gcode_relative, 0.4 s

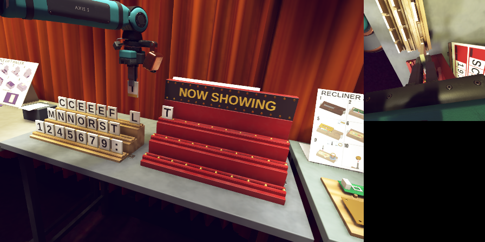R 517 -290 266, 3 0 -100, 98 -20 2, 7. Camera -261 -570 400, 94 9 -32, 12 -99 9

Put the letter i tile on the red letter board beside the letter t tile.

G91 G1 X-18.3 Y-85.0 Z22.8 A-1.5 B-7.8 C-0.3 S0.0
